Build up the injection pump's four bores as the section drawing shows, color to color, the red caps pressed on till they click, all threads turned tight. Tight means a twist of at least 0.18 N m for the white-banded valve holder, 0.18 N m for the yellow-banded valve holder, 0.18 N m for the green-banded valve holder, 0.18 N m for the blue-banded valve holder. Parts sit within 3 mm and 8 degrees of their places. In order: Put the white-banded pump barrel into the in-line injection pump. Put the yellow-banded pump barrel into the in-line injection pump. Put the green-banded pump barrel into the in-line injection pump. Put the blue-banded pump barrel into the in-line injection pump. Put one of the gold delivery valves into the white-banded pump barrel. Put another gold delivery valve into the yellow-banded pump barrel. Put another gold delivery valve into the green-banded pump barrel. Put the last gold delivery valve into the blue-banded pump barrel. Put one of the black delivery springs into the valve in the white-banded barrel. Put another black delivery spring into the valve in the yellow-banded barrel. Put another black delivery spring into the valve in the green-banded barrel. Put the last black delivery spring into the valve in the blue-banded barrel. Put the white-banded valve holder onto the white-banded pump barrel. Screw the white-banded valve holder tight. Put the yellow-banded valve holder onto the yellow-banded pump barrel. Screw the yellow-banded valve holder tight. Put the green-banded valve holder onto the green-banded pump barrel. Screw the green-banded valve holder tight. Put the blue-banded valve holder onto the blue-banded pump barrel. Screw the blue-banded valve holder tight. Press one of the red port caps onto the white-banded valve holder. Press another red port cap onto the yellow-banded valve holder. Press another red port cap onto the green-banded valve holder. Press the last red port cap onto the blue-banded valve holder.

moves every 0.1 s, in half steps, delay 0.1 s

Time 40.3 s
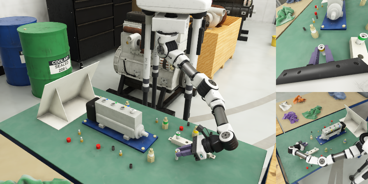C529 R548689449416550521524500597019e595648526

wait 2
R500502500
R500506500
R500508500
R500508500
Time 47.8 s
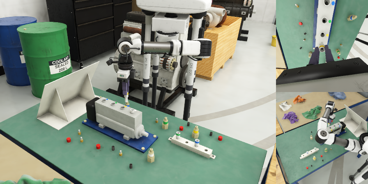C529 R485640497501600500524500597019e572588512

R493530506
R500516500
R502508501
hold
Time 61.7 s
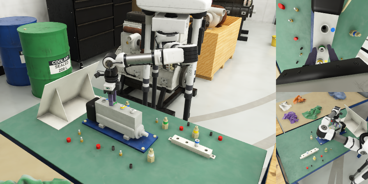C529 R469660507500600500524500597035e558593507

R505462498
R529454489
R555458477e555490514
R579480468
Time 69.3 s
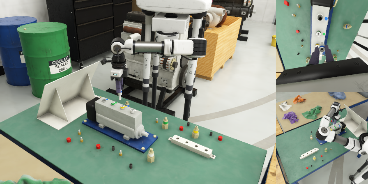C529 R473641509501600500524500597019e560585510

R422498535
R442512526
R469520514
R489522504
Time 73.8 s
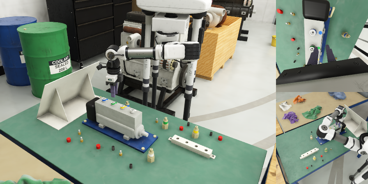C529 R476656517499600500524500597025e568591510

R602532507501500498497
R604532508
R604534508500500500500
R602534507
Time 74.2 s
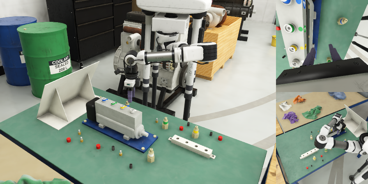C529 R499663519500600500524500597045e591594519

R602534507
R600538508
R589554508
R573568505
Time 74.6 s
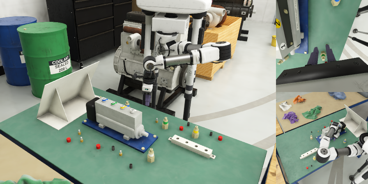C529 R521672522499600500524500597025e611599534

R545572503
R521566503
R506548501
R502530501
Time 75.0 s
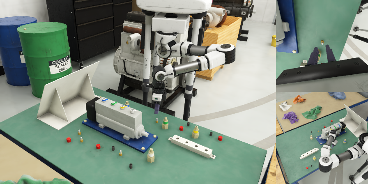C529 R529686523499600501524499597025e615605538

R500516500
R500508500
Re500508500
hold
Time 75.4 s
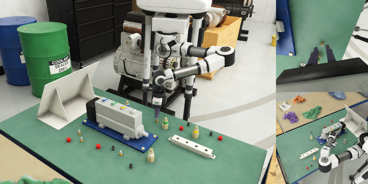C529 R529690523500600501524500597025e615607537

hold
hold
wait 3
R500516500498500499500
R500532500
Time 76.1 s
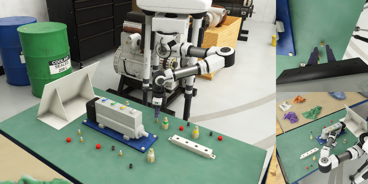C529 R529690522500600500524500597025e614608537

R500534500
R500528500
R500518500
R500508500
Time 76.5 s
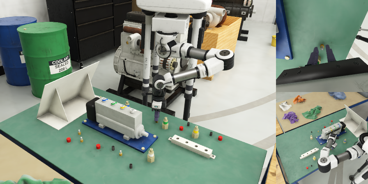C529 R529697523500600500524500597025e614611536

hold
hold
R500500500500500500474
hold
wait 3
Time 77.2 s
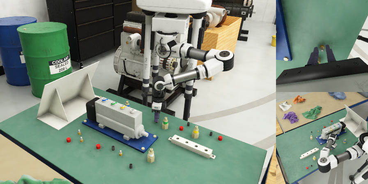C529 R529697522500600500524500597021e614611536

hold
hold
hold
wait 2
R500480500
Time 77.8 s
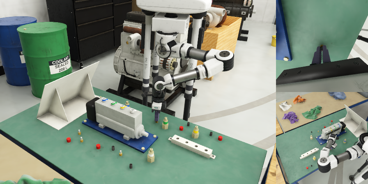C529 R529697522500600500524500597007e614611536

R499456497
R493430492
R482410483
R466406469
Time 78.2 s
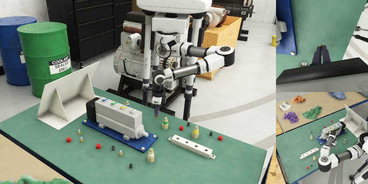C529 R528683521500600500524500597007e613603536

R453414454e463470465
R444426445e452478456
R437434440e440472453
R434436437e436472453
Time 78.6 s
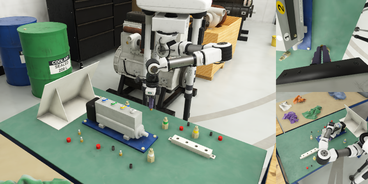C529 R516666509500600500524500597007e603596527

R434434437
R436436438
R437440440
R445454448
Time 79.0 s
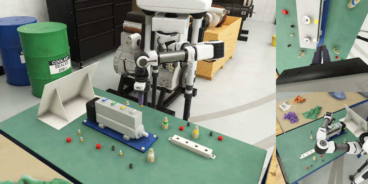C529 R502652496500600500524500597007e589591519

R456474458
R474500475
R491518491
R499516497
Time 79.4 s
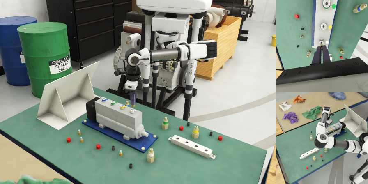C529 R496650490500600500524500597007e582591515

R500508500
hold
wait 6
R497502501
R495506502
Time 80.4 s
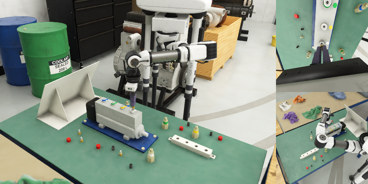C529 R496652490500600500524500597007e582591515

R495508502
R496510500
R498510499
R500512500
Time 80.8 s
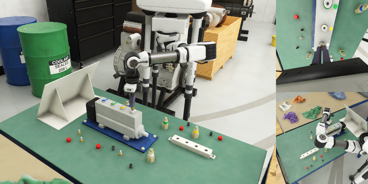C529 R495653490500600500524500597007e581592514

R502512501
R502510501
hold
hold
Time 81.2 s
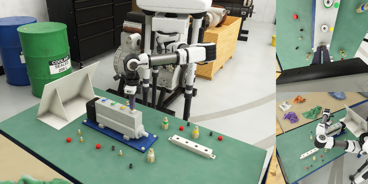C529 R495655490500600499524501597007e581593514

R500502500502500501516
hold
hold
hold
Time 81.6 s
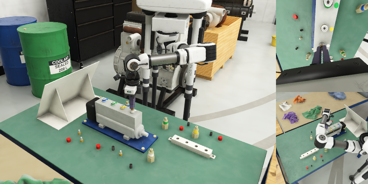C529 R495655490500600500524500597007e581593514

hold
hold
hold
hold
R500482500
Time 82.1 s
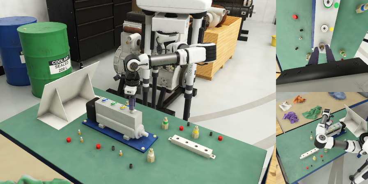C529 R495656490500600500524500597023e581593514

R496466498500498500503
R480464491501492498500
R457478484501484498500
R438514476500476500500
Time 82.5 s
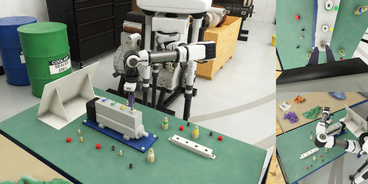C529 R492649489500600501520499598024e576590513

R427550471498472499500
R423566471498468499500
R423568471500464500500
R425570472499464502500
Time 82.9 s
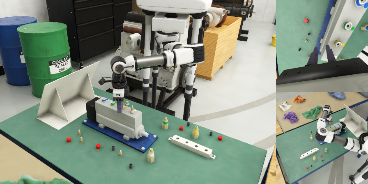C529 R477660482501600501497499600026e559595507

R429574472497466501500
R440582477498468499500
R455588484500472500500
R474580490499478502500
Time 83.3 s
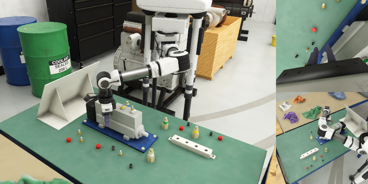C529 R462676476501600501472499596026e545605504

R489566495497486501500
R496548498
R499532502
R500516500
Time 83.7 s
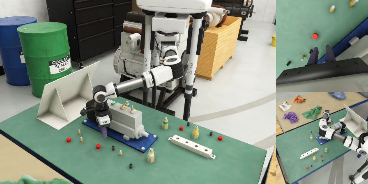C529 R460689475500600500464500593026e542611503

R500508500
hold
hold
hold
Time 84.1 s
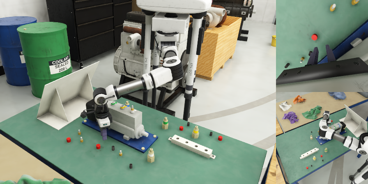C529 R460690475500600500464500593026e542611503

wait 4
R511500490
R523500478
R543498460
R555498448
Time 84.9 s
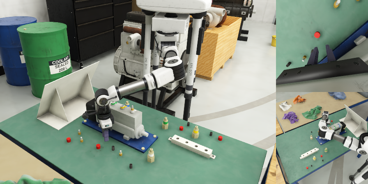C529 R465690471500600500464500593026e546611503

R560500442
R559500444
R550500455
R536500466
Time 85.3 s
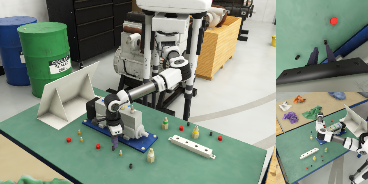C529 R478690459500600500464500593026e553612504

R524500476
R516500483
R508500493
R503500497
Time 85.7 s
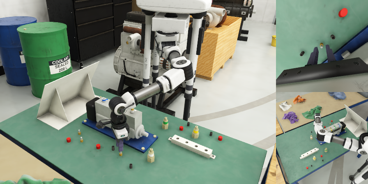C529 R481690456500600500464500593026e554612504

hold
hold
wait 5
R502514501
R502528501
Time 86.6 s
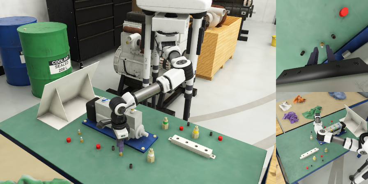C529 R482690455500600500464500593026e554613504

R503530499
R500524500
R500516500
hold
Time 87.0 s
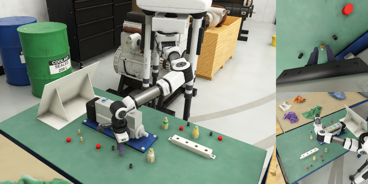C529 R482696456500600500464500593026e554616504

R500502500500498500500
R500500500500498500474
hold
hold
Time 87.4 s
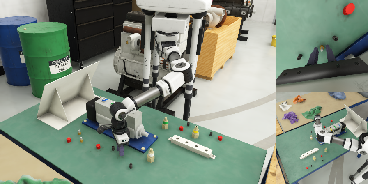C529 R482697456500600500463500593026e554616504

hold
hold
hold
hold
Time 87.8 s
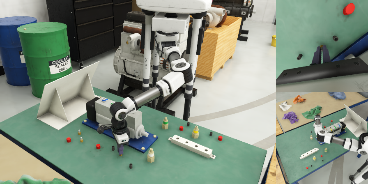C529 R482697456500600500463500593007e554616504

hold
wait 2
R500482500
R502458501
R501428507
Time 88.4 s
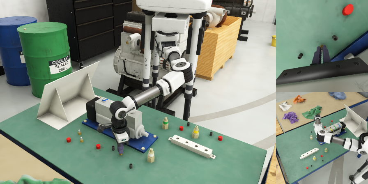C529 R482693455500600500463500593007e554613504

R500410520
R502402534
R502406549502500501500
R503416565
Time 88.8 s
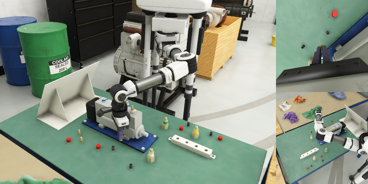C529 R482672463500600500463500593007e560601506

R502426578
R503434585
R504438588
R503438589
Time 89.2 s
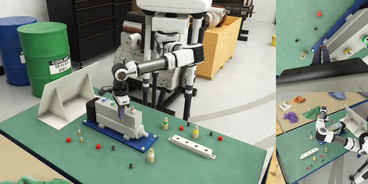C529 R483657481500600499464500593007e567590510

R502442587
R502458576
R501480560e514502504
R500504533e510528493
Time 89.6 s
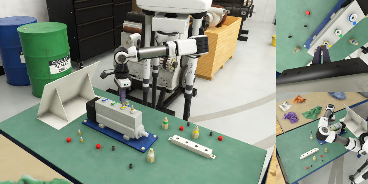C529 R483648497500600500464500593007e571585513

R499518511e505536489
R499516502
R499508502
hold
